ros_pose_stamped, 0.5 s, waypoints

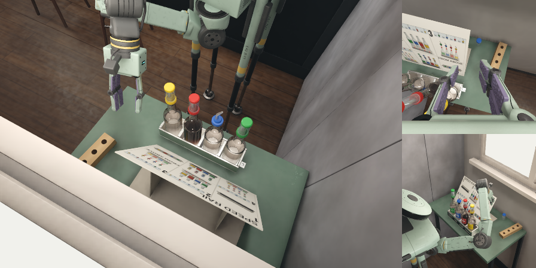R 732 37 317, 44 16 -88, 34 -94 0, 45. Base. Camera 932 362 847, -40 -20 -90, -54 84 5
pose: {position: {x: 0.7321, y: 0.0372, z: 0.3171}, orientation: {x: -0.955, y: -0.168, z: -0.239, w: 0.044}}
gripper: {position: 0.0450}
base: {forward: 0.0000, left: 0.0000, turn_left: 0.000}

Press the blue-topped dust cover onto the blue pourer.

pose: {position: {x: 0.8342, y: 0.0036, z: 0.2266}, orientation: {x: -0.940, y: -0.202, z: -0.269, w: 0.056}}
base: {forward: -0.0002, left: -0.0001, turn_left: 0.000}
